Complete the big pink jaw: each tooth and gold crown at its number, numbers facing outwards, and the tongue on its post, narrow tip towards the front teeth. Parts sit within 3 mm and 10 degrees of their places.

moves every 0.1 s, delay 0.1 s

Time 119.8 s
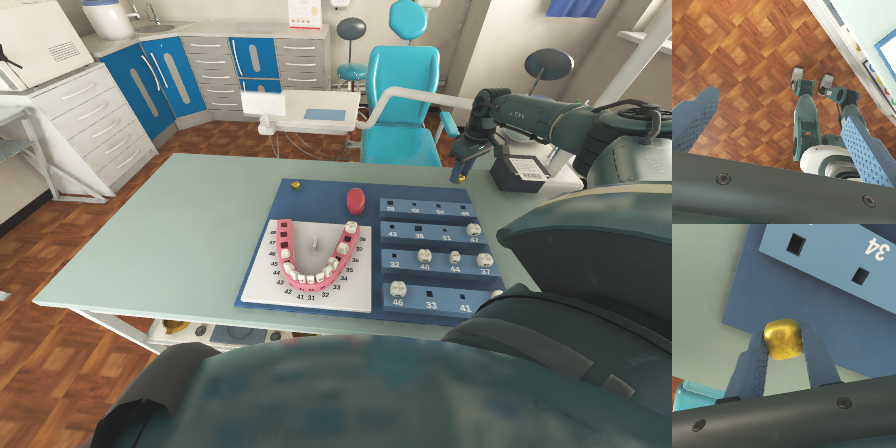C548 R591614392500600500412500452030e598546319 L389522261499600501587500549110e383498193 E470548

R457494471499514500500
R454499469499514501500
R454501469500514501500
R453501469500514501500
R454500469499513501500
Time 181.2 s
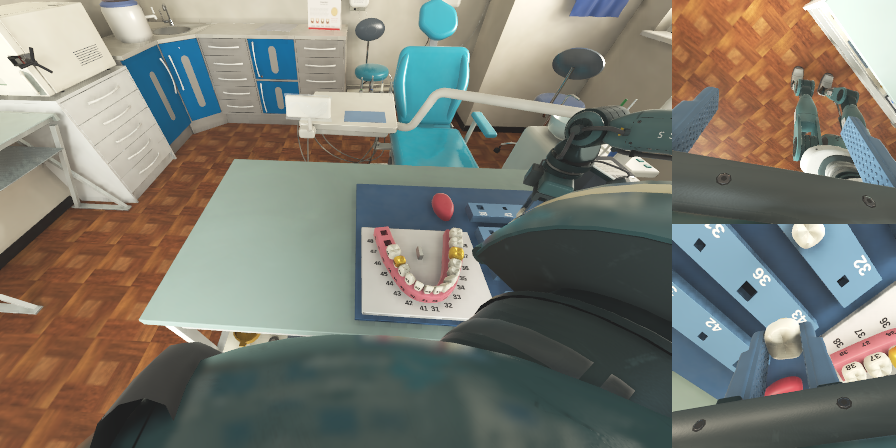C548 R608607346500600500441500419029e622526277 L389522261499600501587500549110e383498193 E470548

R444499496500517501500e497506515
R443500496500517501500e496510519
R443500496500517500500
R442499497500518500500
R443499497500518500500
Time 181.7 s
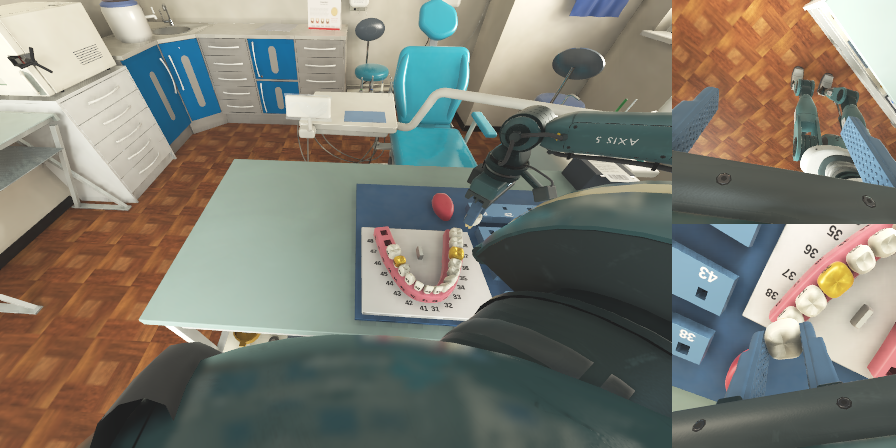C548 R577606344500600500419500441029e620530286 L389522261499600501587500549110e383498193 E470548

R443500496500517501500
R443500496499517501500
R444501496499517501500
R449508496500516500500
R457516496500515500500
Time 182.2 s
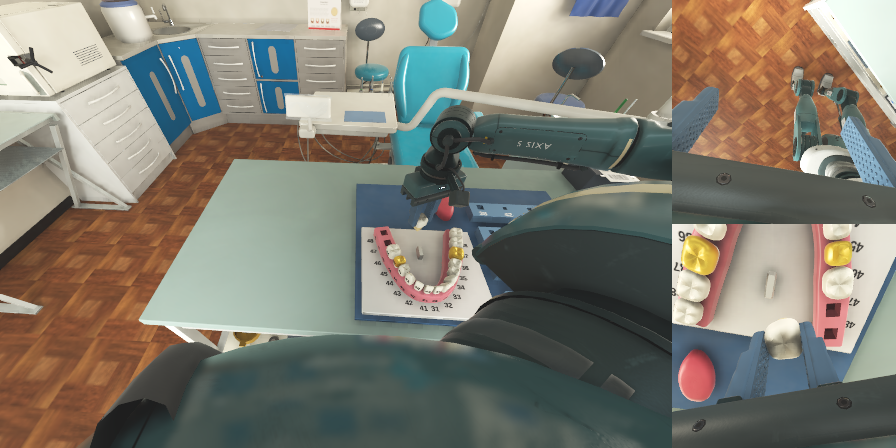C548 R547606342500600500405500469029e611543305 L389522261499600501587500549110e383498193 E470548

R474521498500510500500
R490521499
R499513500
R501505500
hold
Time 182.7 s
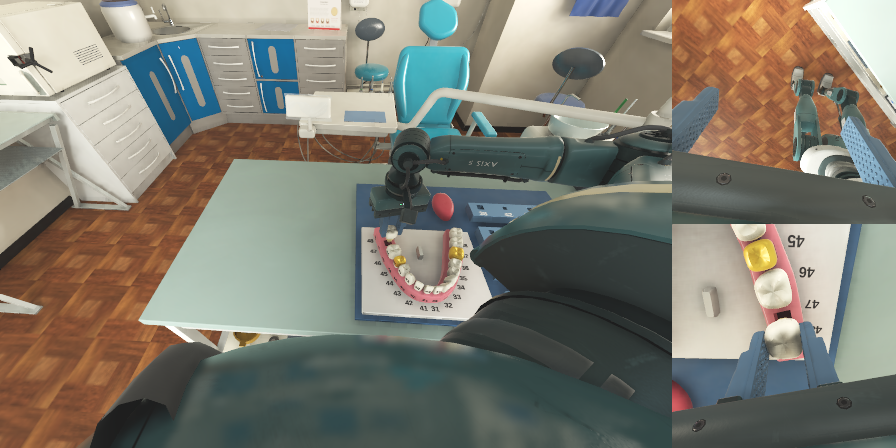C548 R534615342500600500401500484029e603551314 L389522261499600501587500549110e383498193 E470548

hold
hold
R500502500
R500504500
R500505500
R500506500
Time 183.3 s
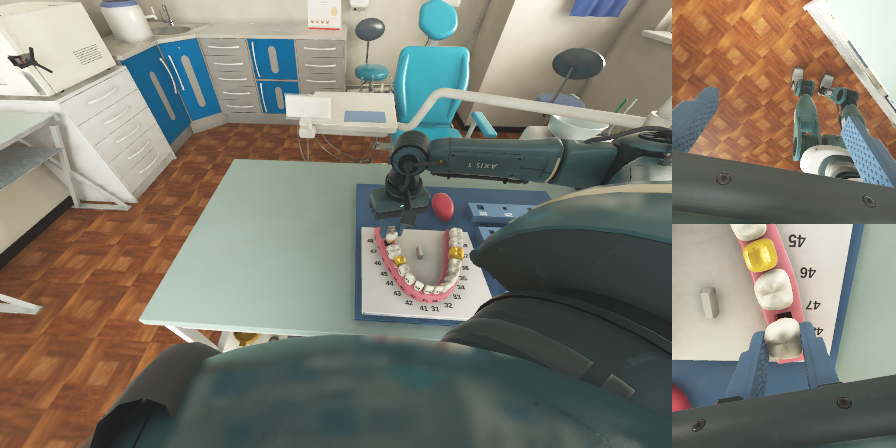C548 R534616342500600500401500483029e603551314 L389522261499600501587500549110e383498193 E470548

R500506500
R500506500
R500506500
R500505500
R500505500
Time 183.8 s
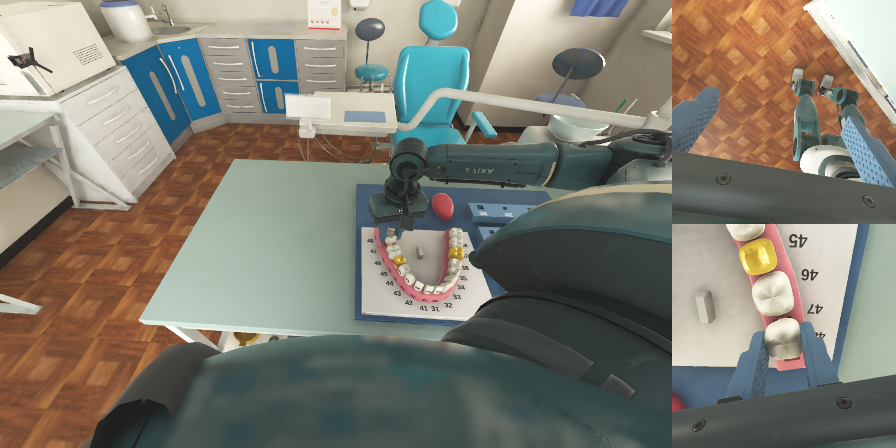C548 R534620342500600500401500483029e602552314 L389522261499600501587500549110e383498193 E470548

R500506500
R500506500
R500505500
R500504499
hold
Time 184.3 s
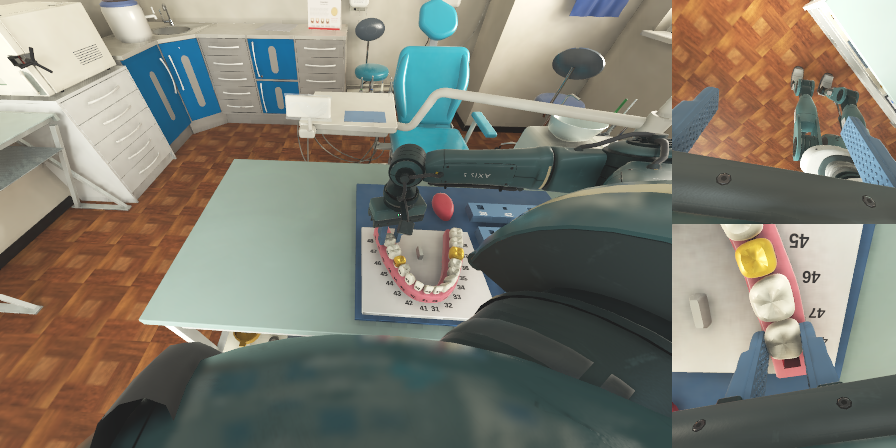C548 R534622342500600500401500483029e602553314 L389522261499600501587500549110e383498193 E470548

hold
R500500500500500500510
R500500500500500500509
hold
hold
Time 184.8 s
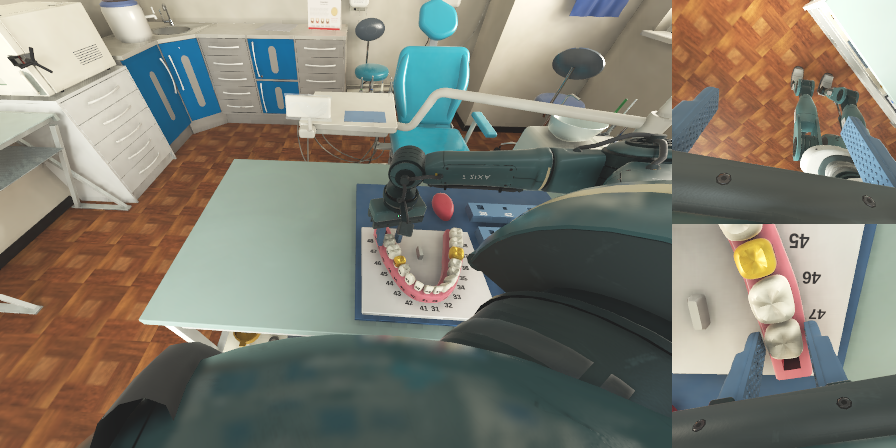C548 R534623342500600500401500483038e602553314 L389522261499600501587500549110e383498193 E470548

hold
R500493500
R500483500500500500505
R506473499500497500500
R516466498500493500500
R529473497500488500500
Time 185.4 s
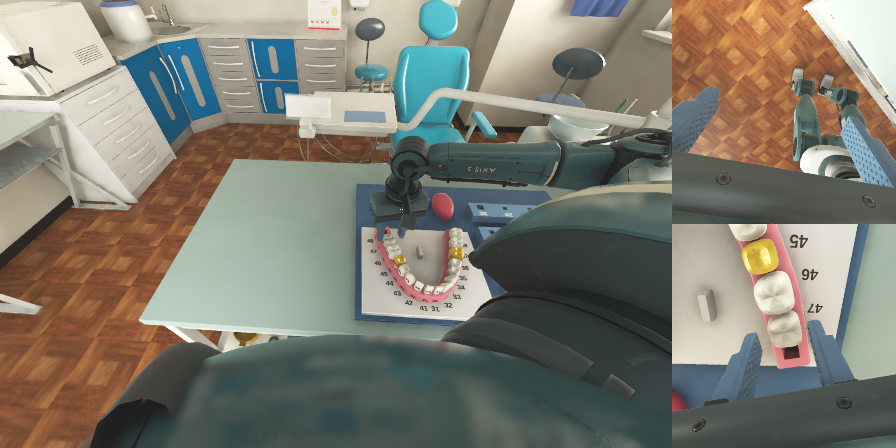C548 R535616342500600500402500482043e603551313 L389522261499600501587500549110e383498192 E470548

R539488495500483500500
R545498493500481500500
R548500493500480500500
R548500493500480500500e519476463
R546500493500481500500e514478465
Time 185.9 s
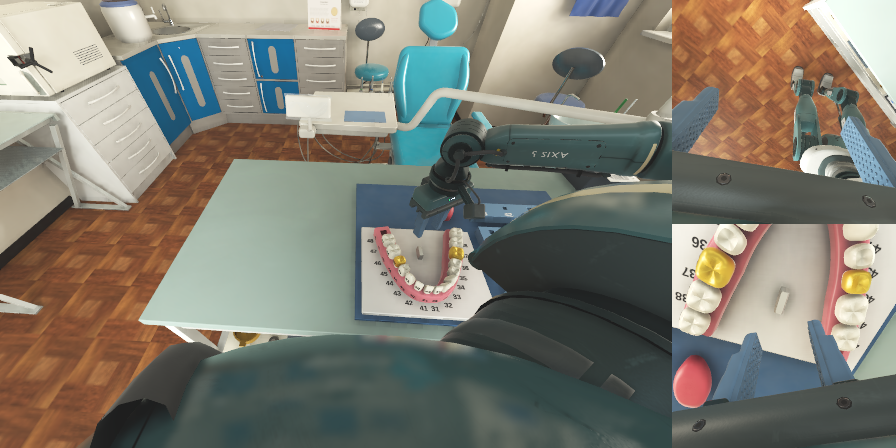C548 R556609338500600500412500453043e616536297 L389522261499600501587500549110e383498193 E470548

R547501493500480500500e511477465
R548501492500480499500e508478467
R547499493500480499500
R547499493500480500500
R548501493499480500500
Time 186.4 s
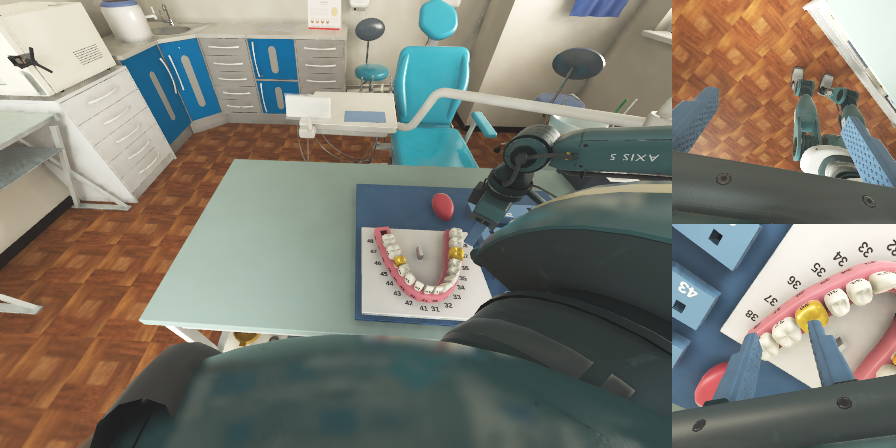C548 R581610334500600501434500425043e621525278 L389522261499600501587500549110e383498193 E470548

R548501493500480499500
R547500493500480499500e501494479
R547500493500480500500e501498481
R546503493499480500500e501500486
R543507493500480500500e501502490
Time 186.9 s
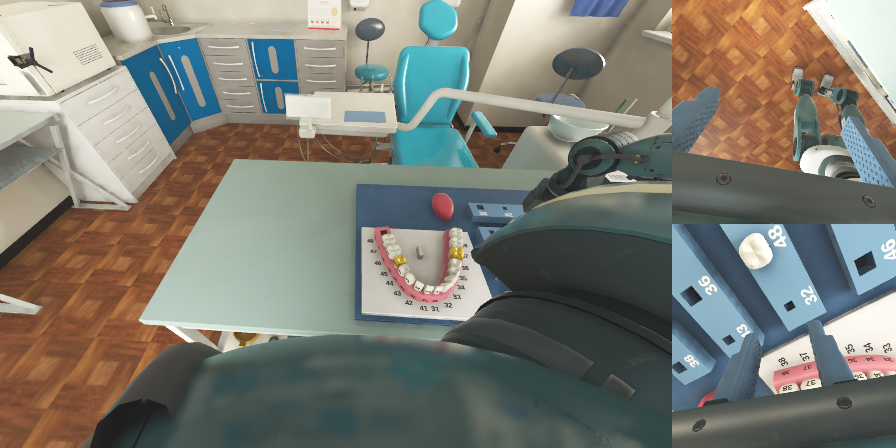C548 R606610330499600500465500406043e622519266 L389522261499600501587500549110e383498193 E470548

R532512495500484500500e501503497
R517516497500488499500e501505503
R505513499500493499500e501505504
hold
hold
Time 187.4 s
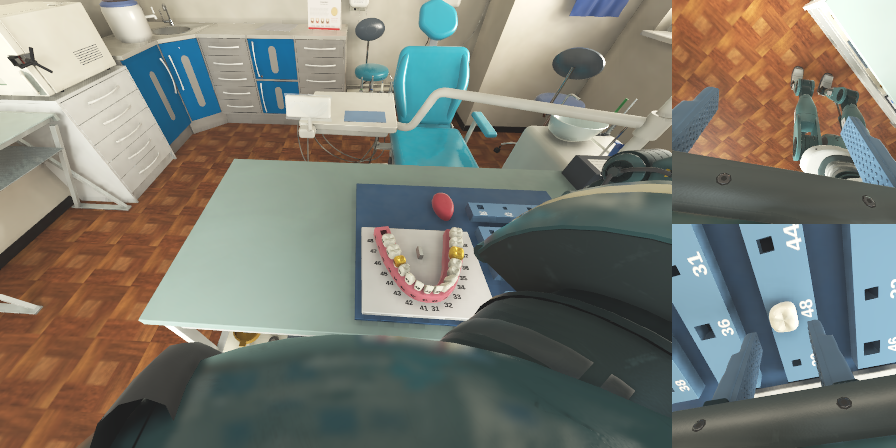C548 R620616327499600500490500400043e622521264 L389521261499600501587500549110e383498193 E470548

R500501500
R501506500
R501512500500499500500
R500518499
R500521499
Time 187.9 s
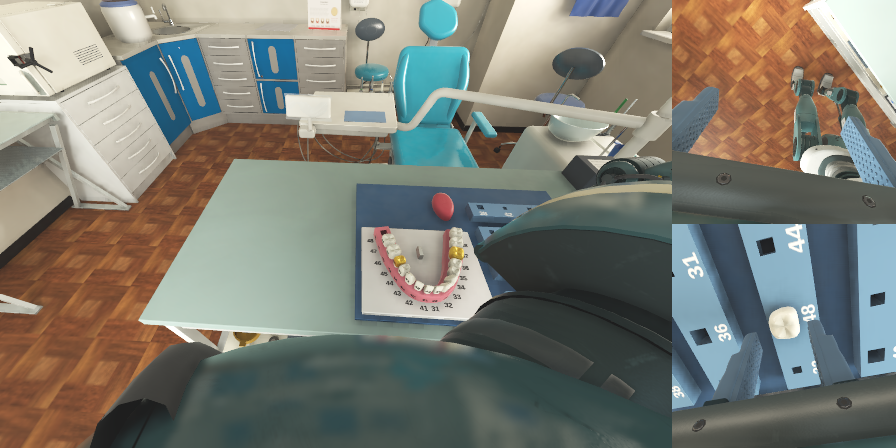C548 R621620327499600500491500400043e623522265 L389521261499600501587500549110e383498193 E470548

R500518500
R500513500
R500507500
hold
hold
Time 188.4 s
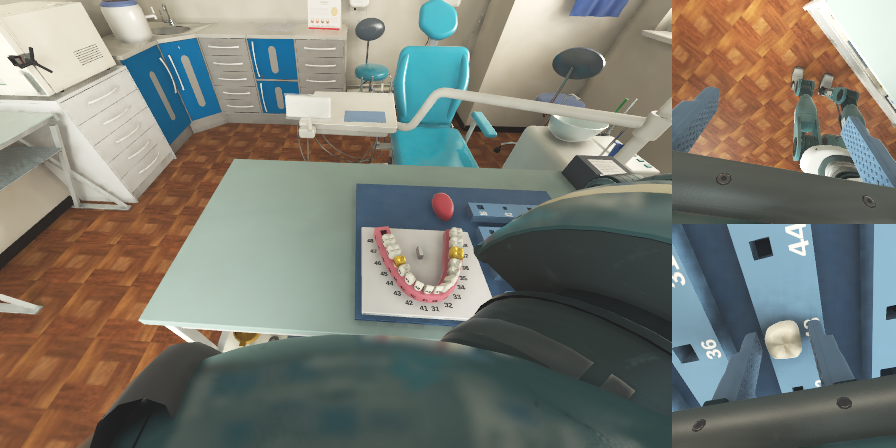C548 R620627327499600500491500400043e623524270 L389521261499600501587500549110e383498193 E470548

R500500500500500500476
hold
hold
hold
hold
hold
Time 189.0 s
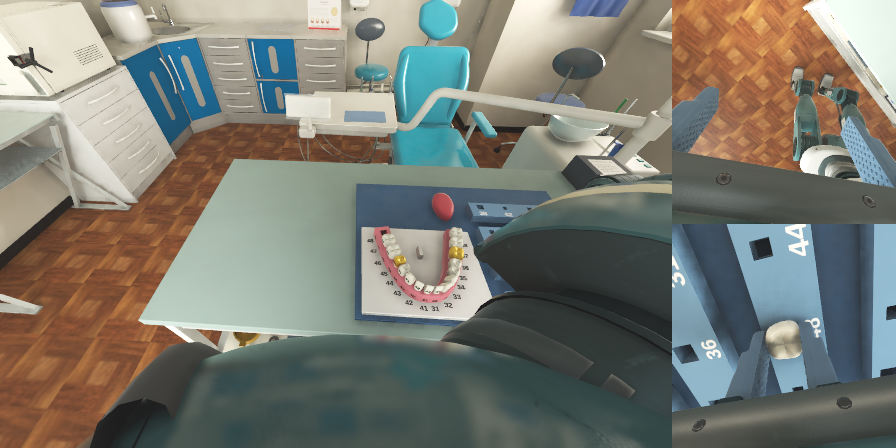C548 R621627327499600500491500400028e623524270 L389521261499600501587500549110e383498193 E470548

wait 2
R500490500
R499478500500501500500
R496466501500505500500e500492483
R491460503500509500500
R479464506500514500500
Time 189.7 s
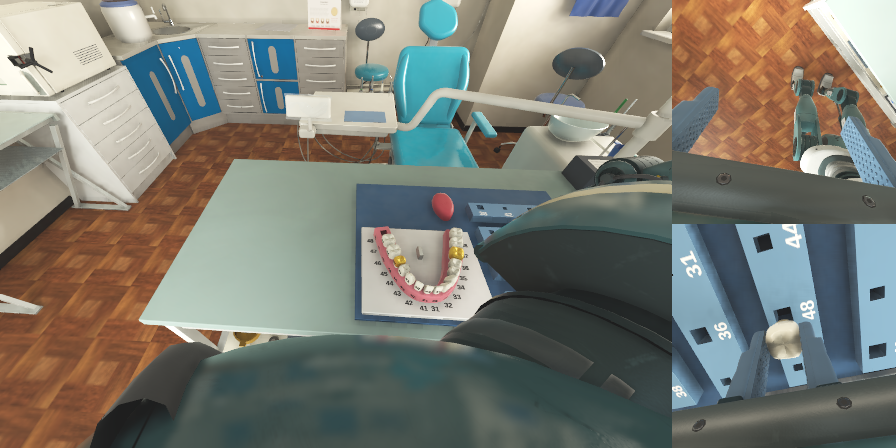C548 R619616328500600500486500401028e623522265 L389522261499600501587500549110e383498193 E470548

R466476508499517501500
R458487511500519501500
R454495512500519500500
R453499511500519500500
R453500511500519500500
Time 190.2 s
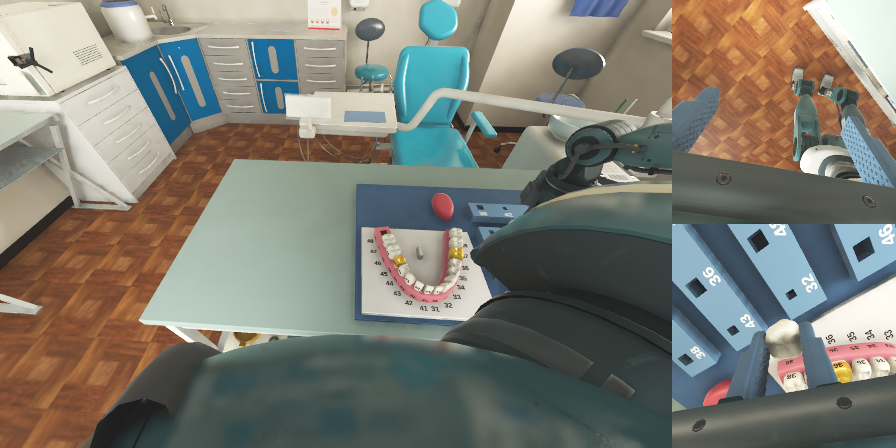C548 R599607333500600500456500410028e622519268 L389522261499600501587500549110e383498193 E470548

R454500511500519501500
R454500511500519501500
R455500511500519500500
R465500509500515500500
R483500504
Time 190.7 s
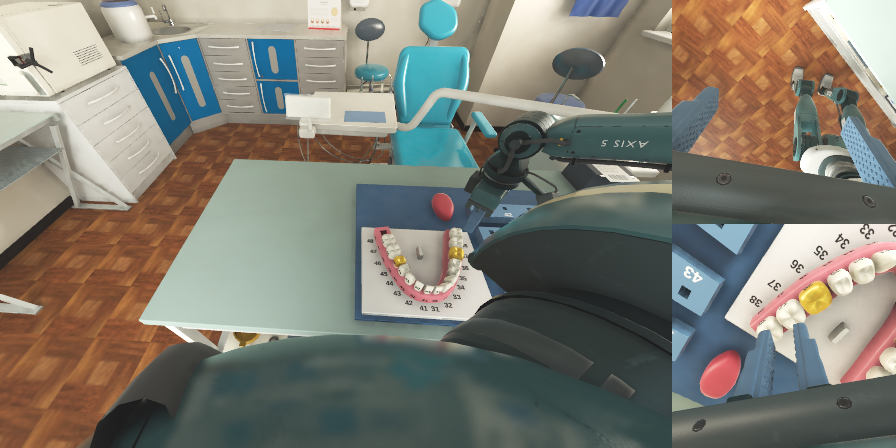C548 R575606339500600500428500431019e620526283 L389522261499600501587500549110e383498193 E470548

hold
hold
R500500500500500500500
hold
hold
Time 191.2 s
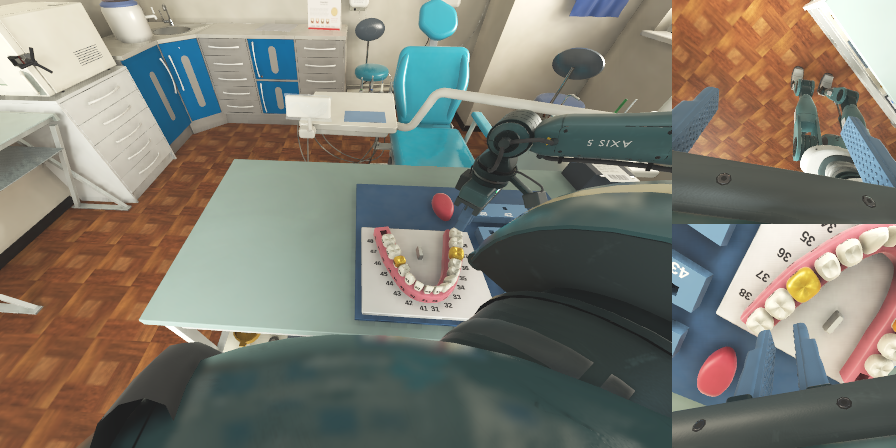C548 R573606340500600500426500433019e619528286 L389522261499600501587500549110e383498193 E470548

hold
hold
R506496496500495500540
R514492490500490500540
R523486483500483500540
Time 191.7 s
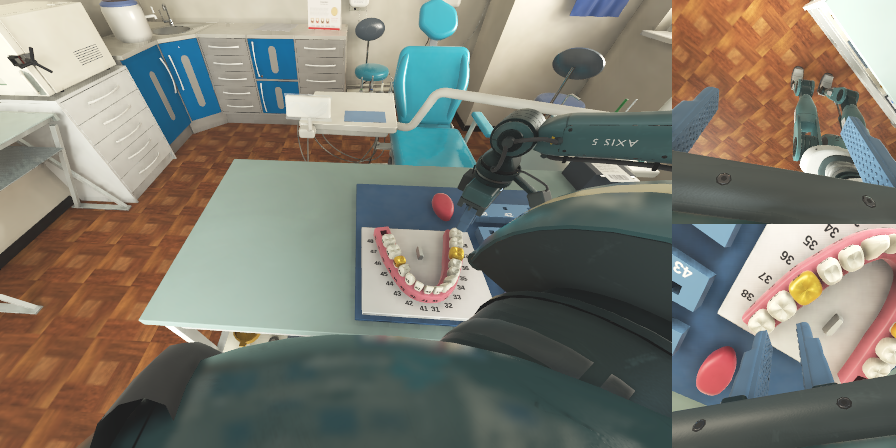C548 R575605338500600500429500430028e620527285 L389522261499600501587500549110e383498192 E470548

R530482478500477500540
R533479476500474500540
R535478475500473500540e501483453
R534480476500473500540e499489454
R531481478500475500540e497492459
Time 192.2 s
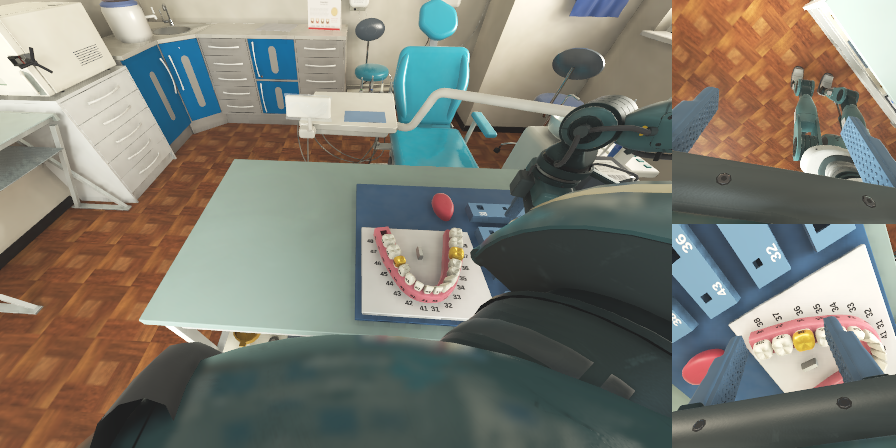C548 R591595326500600500466500406073e621516265 L389522261499600501587500549110e383498193 E470548

R524486483499481500532
R516490489499487500500
R508496494
R502499498500498500500
R500500500
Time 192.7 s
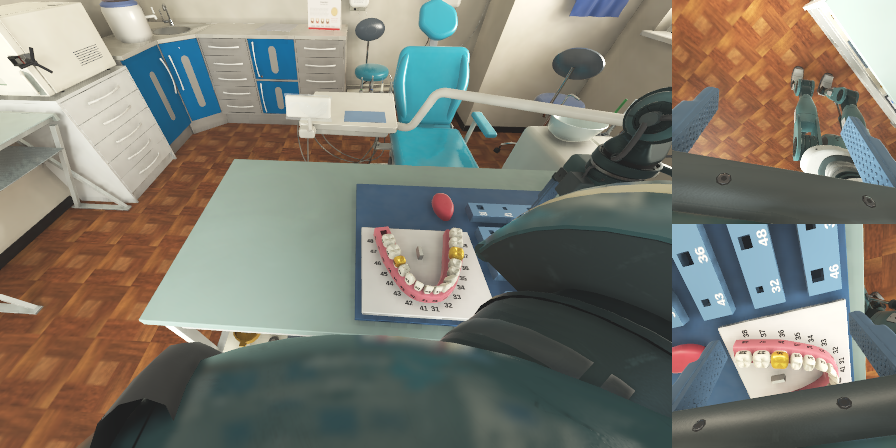C548 R600590319499600500491500400110e620514250 L389522261499600501587500549110e383498193 E470548

hold
R501501500500501499460
R505507500497505496460
R509513501494509493460
R514520502491513489460
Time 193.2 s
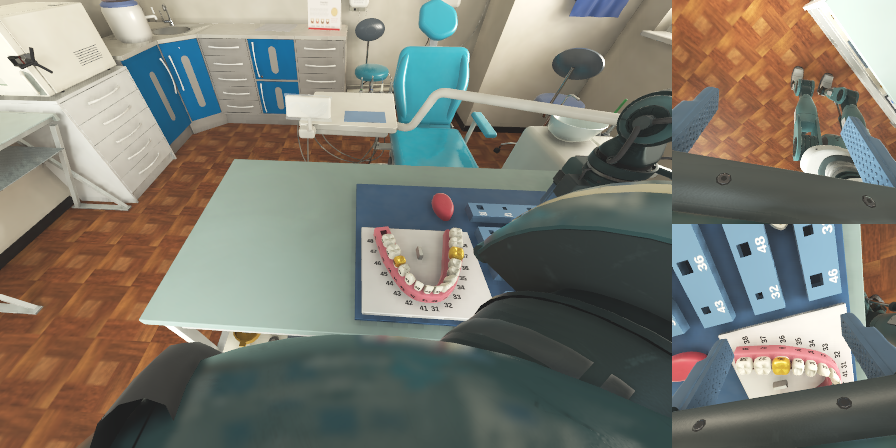C548 R601591319503600497486497401092e620513252 L389522261499600501587500549110e383498193 E470548

R519525501490517485460
R520527500490518483460
R520527500491518481460
R520526500492518480467
R520526498493517480500
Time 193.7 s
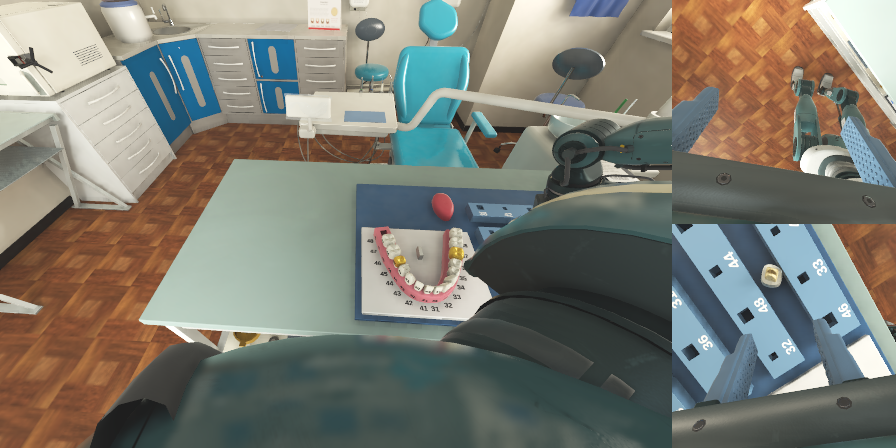C548 R612605319527593474454489412047e620514272 L389522261499600501587500549110e383498193 E470548

R520525494493516479500
R518523491495515480500
R515521491497510486500
R511516492499504494500
R506509494500501498500
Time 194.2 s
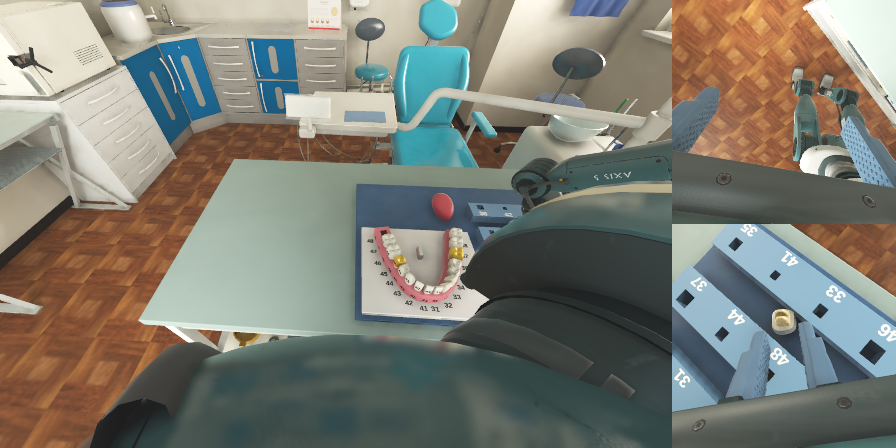C548 R621617316546577456432499427027e618525289 L389522261499600501587500549110e383498192 E470548

hold
R500500500
hold
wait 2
R502502499500502500500
R505505498500505500500
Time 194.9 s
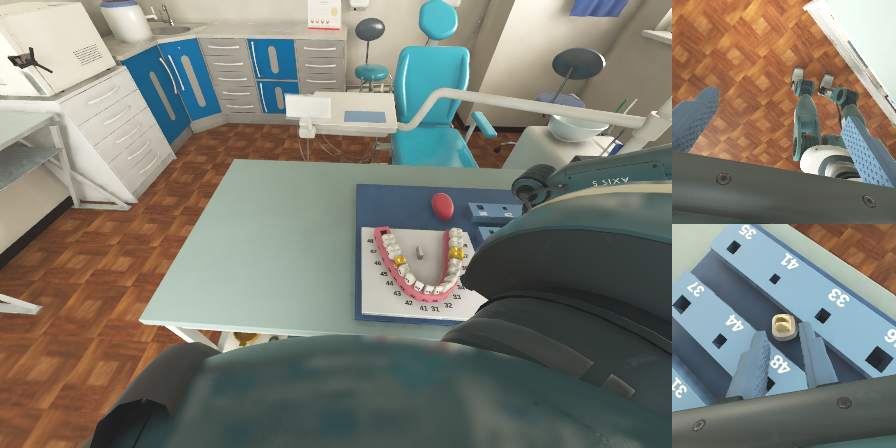C548 R622619315546577456431500427027e618525289 L389522261499600501587500549110e383498193 E470548

R507508497500507500500
R506509496500508500500
R506509495
R506509494
R506509494
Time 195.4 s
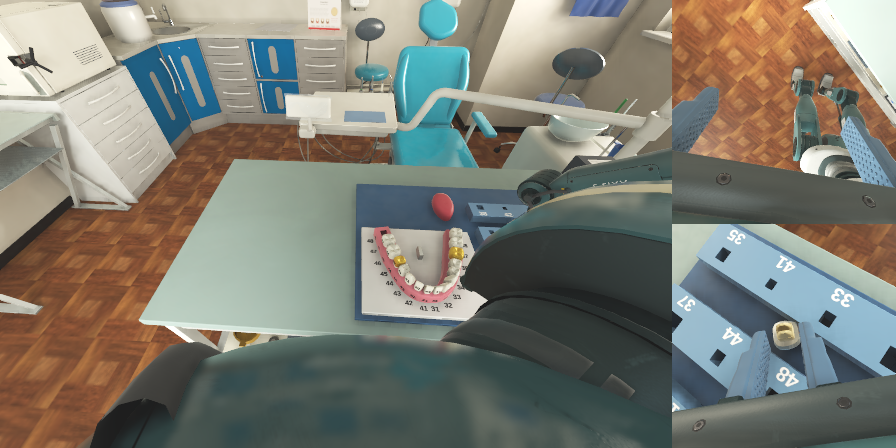C548 R625623313541577451424500435027e618527291 L389522261499600501587500549110e383498193 E470548

R505508495
R503505497
hold
hold
R499499500500500500480
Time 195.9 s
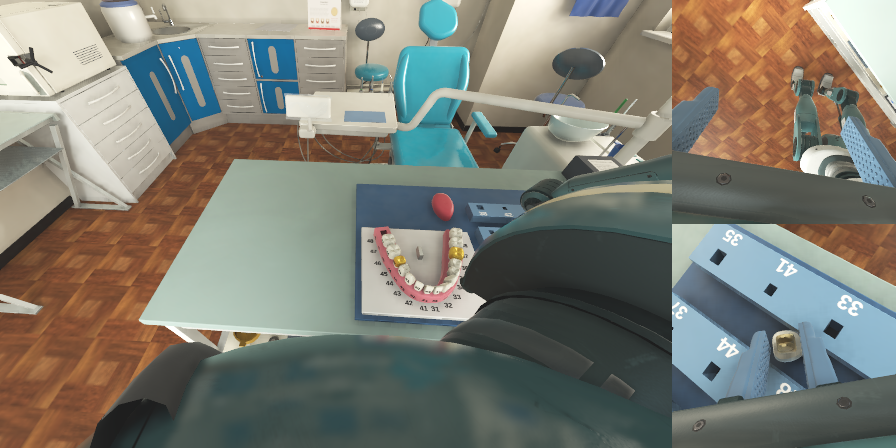C548 R627626311542577451424500435027e617527291 L389522261499600501587500549110e383498193 E470548

hold
hold
hold
hold
hold
R500490500e502497494
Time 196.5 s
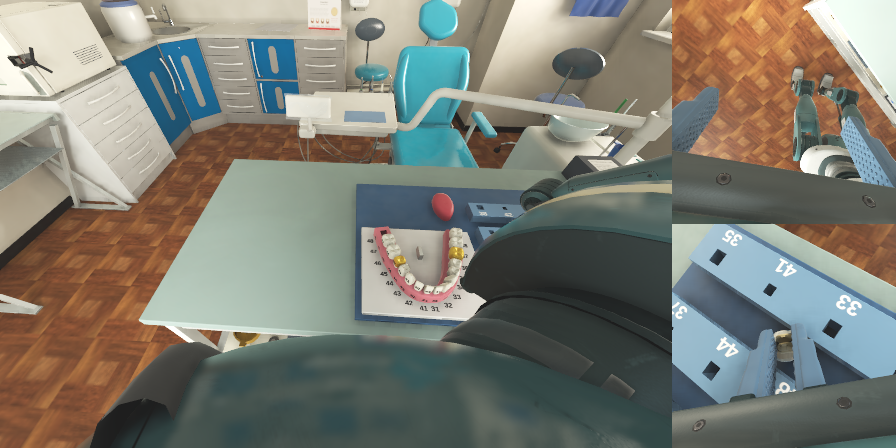C548 R627626311541577451424500435015e617527291 L389522261499600501587500549110e383498193 E470548

R500479501e503489488
R499468501500499503500e503482482
R497462502500497506500e503479478
R491462508500494510500
R483469514499492514500
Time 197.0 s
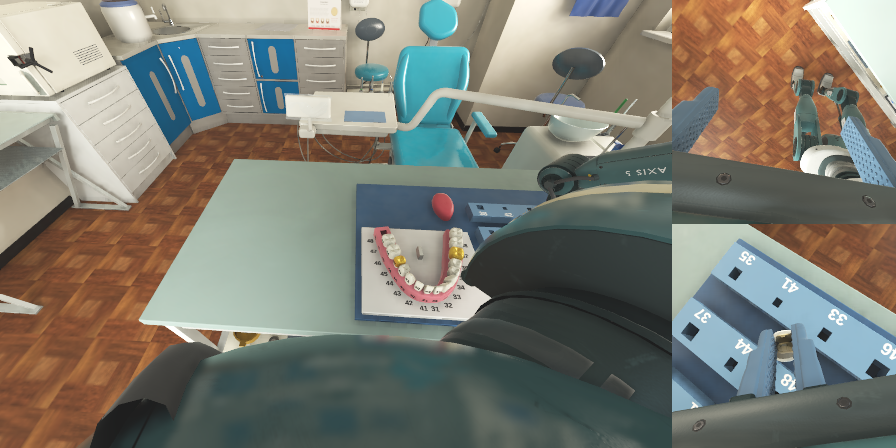C548 R626611312538580453426496432015e619521284 L389522261499600501587500549110e383498193 E470548

R476481520499491516500
R471491524501491516500
R469498526502491516500
R469501526502491516500
R467503527502491516500
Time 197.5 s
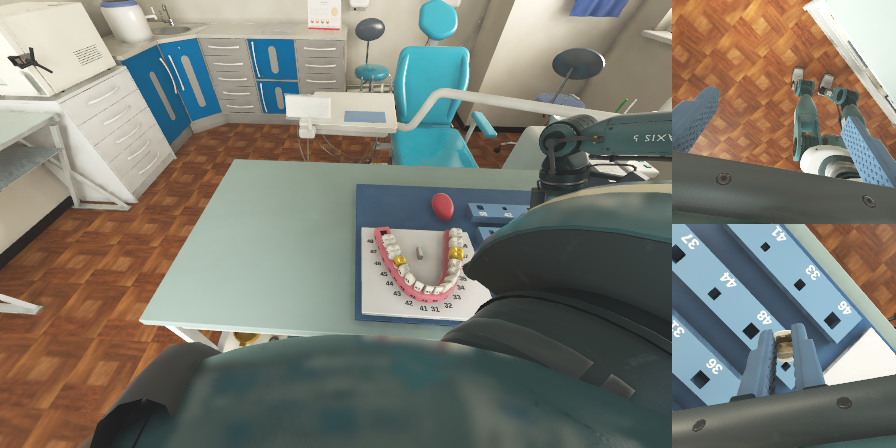C548 R612604324521589460443477421015e619520282 L389522261499600501587500549110e383498193 E470548

R467503528503492517500
R467503527504492517500
R467503526505492516500
R467502526505492516500
R468502527505493516500
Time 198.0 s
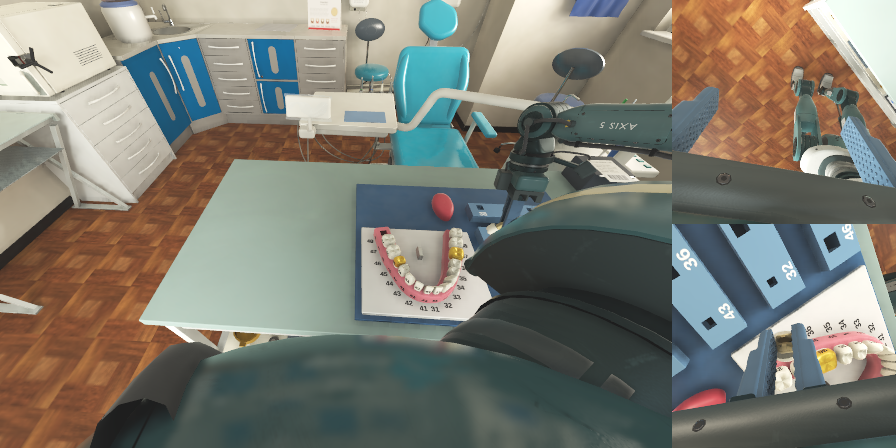C548 R594605338498595468465469411015e618528289 L389522261499600501587500549110e383498193 E470548

R467502528506494517500
R467502527506494517500
R467501526506494516500
R466501527507494516500
R466501527508495517500
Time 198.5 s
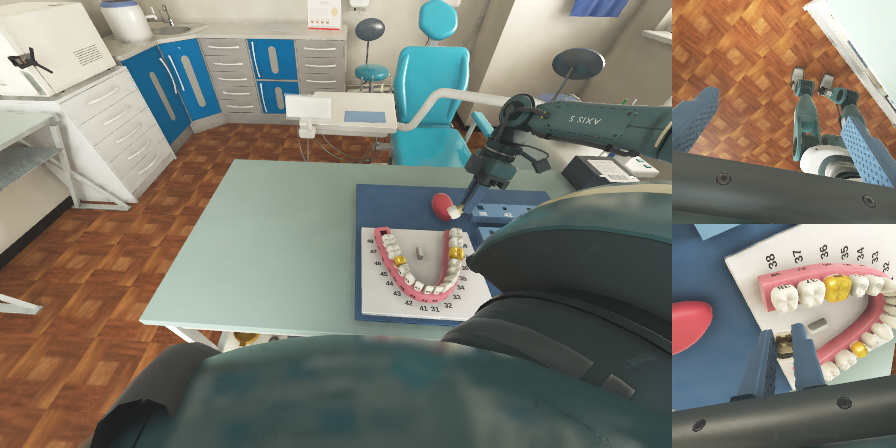C548 R576606354472593477486472405015e616536297 L389522261499600501587500549110e383498193 E470548

R468500526507496517500
R468500526507496516500
R467501527508497516500
R467502527508497517500
R469505526508498517500
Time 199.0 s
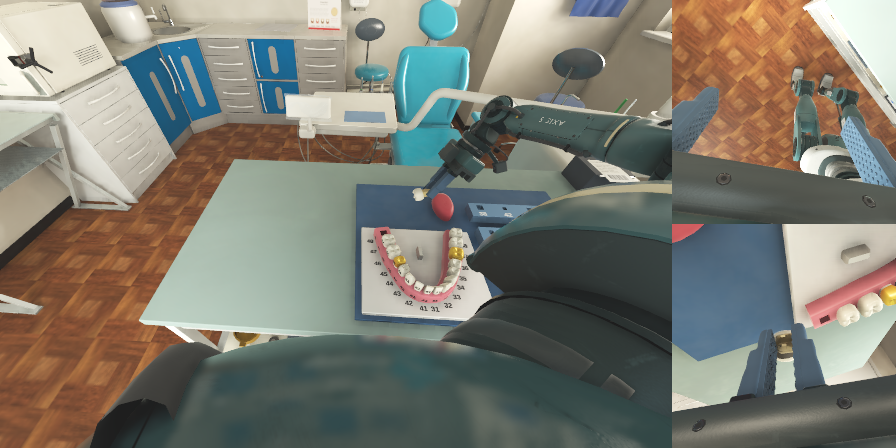C548 R559606368446583486501484401015e610544306 L389522261499600501587500549110e383498192 E470548

R471513523509499517500
R475521520508499516500
R483530514507499513500e486518511
R490536508505500509500
R496532503
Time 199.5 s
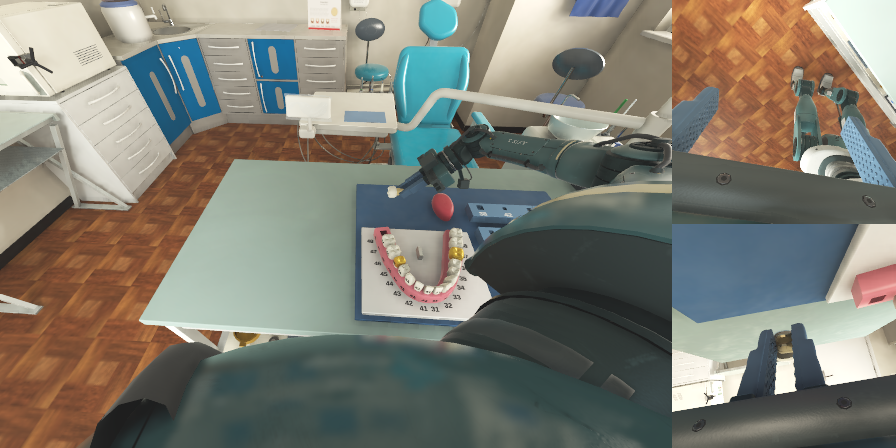C548 R546617379425566495506500400015e603554313 L389522261499600501587500549110e383498192 E470548

R499524500
R501512500
hold
hold
hold
R500501500
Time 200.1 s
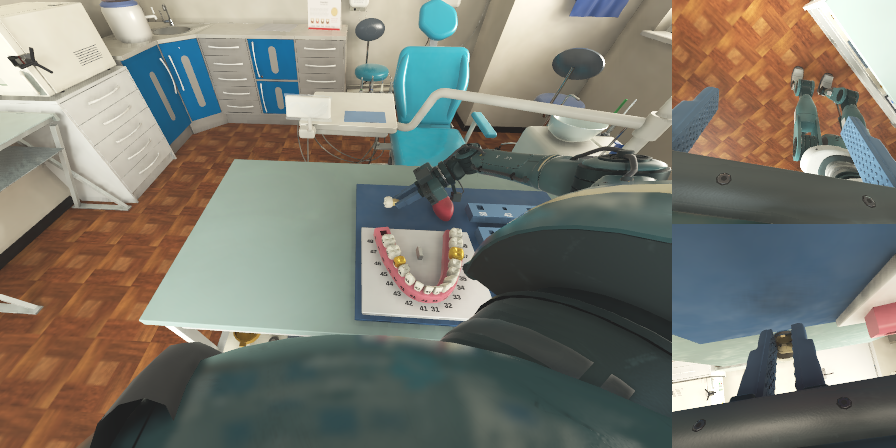C548 R546625380424565496506501400015e599559315 L389522261499600501587500549110e383498192 E470548

R500503500
R499505499
R500506500
R500506500
R500506500
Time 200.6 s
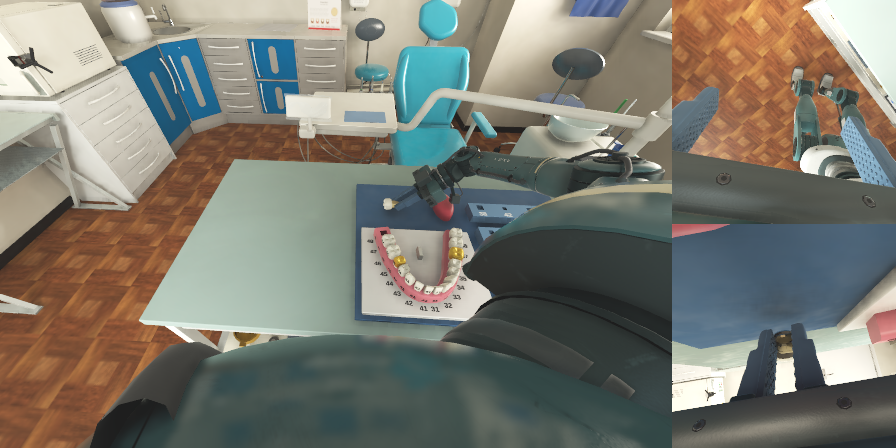C548 R545628380424565496505501400015e599560315 L389522261499600501587500549110e383498192 E470548

R500506500
R500506500
R500506500
R500505499
R500503499
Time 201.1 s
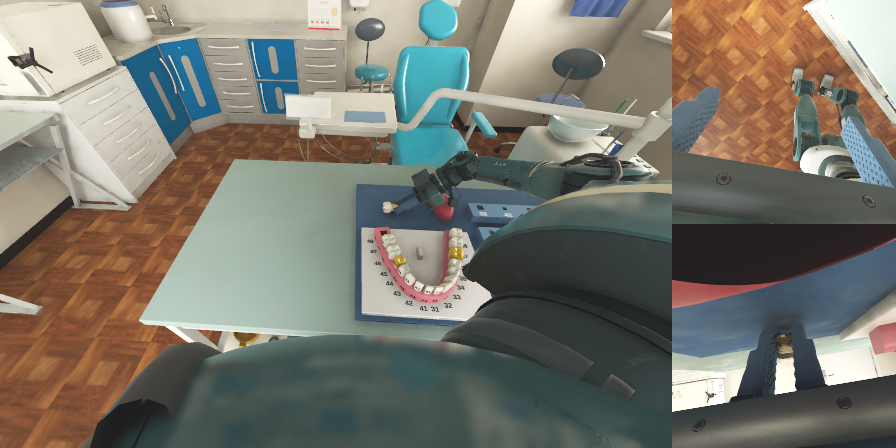C548 R545631380424565496506501400015e597562315 L389522261499600501587500549110e383498192 E470548

R500501500
hold
hold
R500501500500500500513
hold
hold
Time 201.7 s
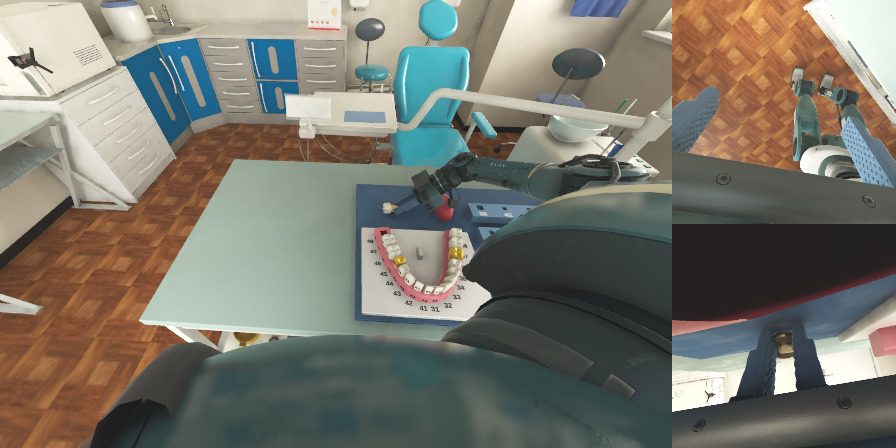C548 R545631380424565496506501400021e597563316 L389522261499600501587500549110e383498193 E470548

hold
R501498500
R505495501
R508490501500500500516
R507484501
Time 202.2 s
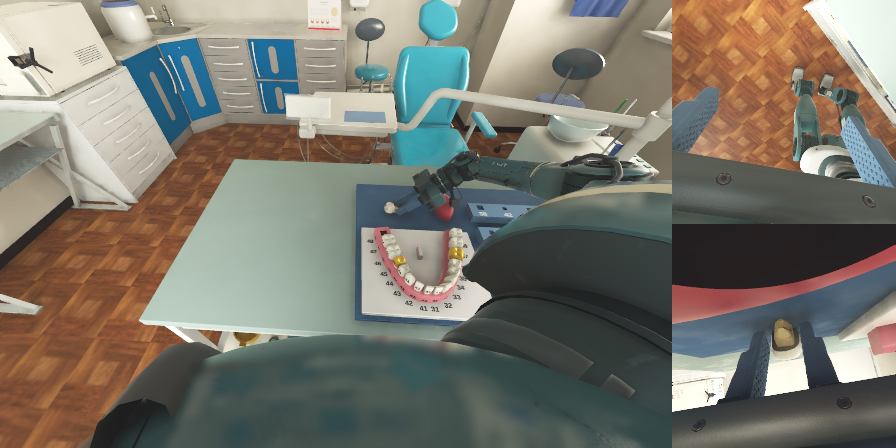C548 R547630380424565496506501400029e598562315 L389522261499600501587500549110e383498192 E470548

R504481500
R502483500
R501489500
R500495501
hold
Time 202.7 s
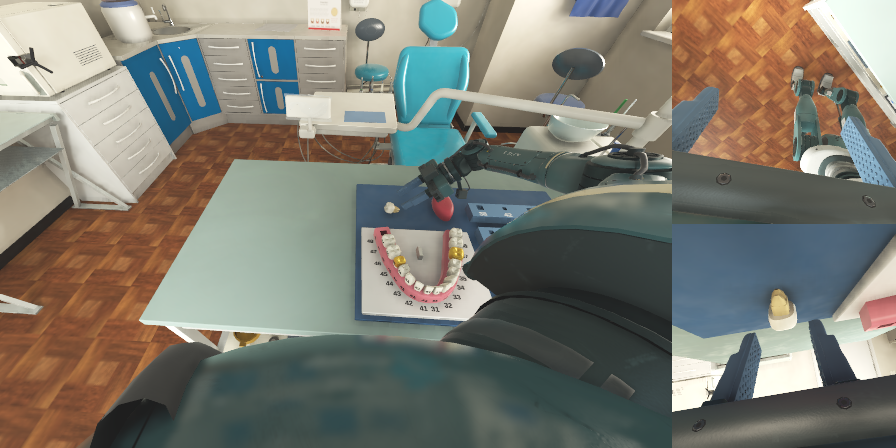C548 R549622380424565496506501400044e601558314 L389522261499600501587500549110e383498193 E470548

hold
hold
R499499500501500496500
R497498500501500490500
R495496500501500483500
R493496499501500477500
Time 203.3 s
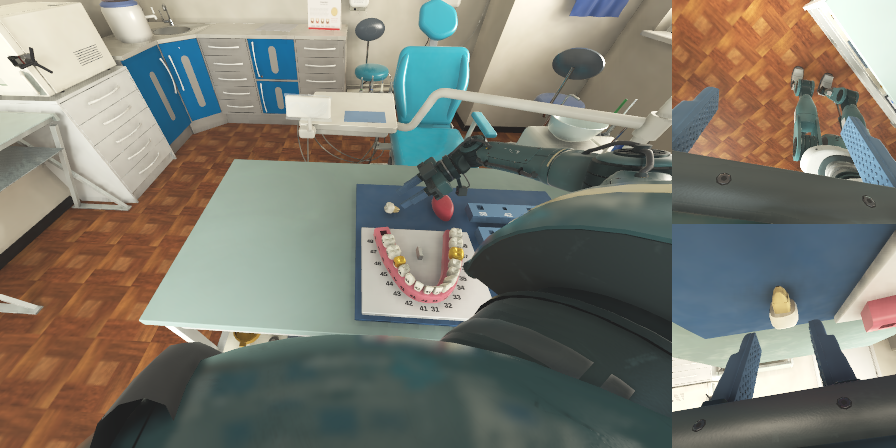C548 R548622380428570497506501400044e601556314 L389522261499600501587500549110e383498192 E470548

R492495500501501474500
R492496500501501473500
R491497500501501473500
R491498500502501472500
R492500500502501472500
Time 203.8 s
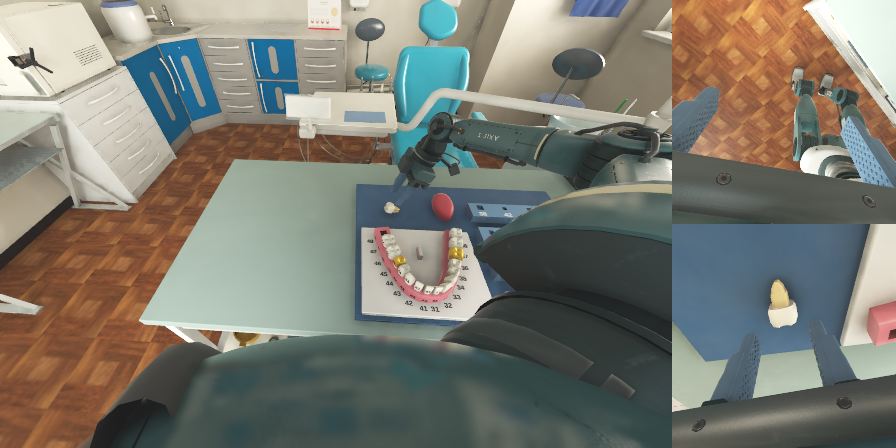C548 R544620380468595498505499400044e598552318 L389522261499600501587500549110e383498193 E470548

R492501500501501473500
R492502500501501473500
R491503500501500473500
R491504500501500472500
R493504500502501473500
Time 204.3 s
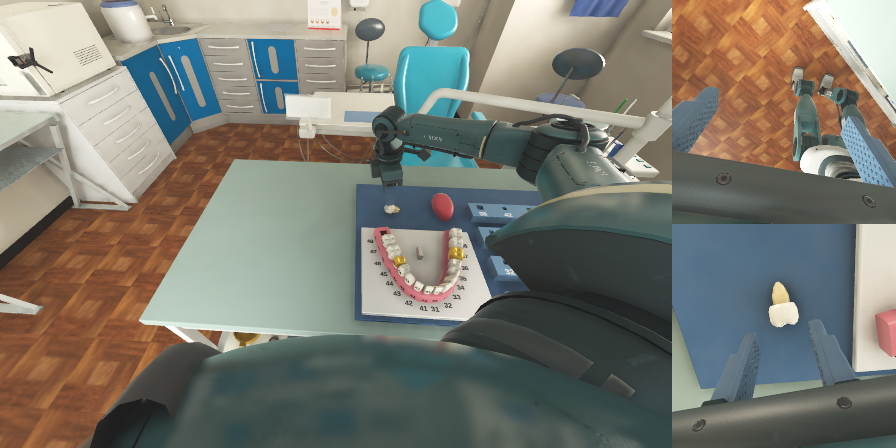C548 R539621380519598500503499400044e582554329 L389522261499600501587500549110e383498193 E470548

R493504499502501474500
R494505499501500476500
R495504500501500482500
R497502500501500488500
R499501500500500494500
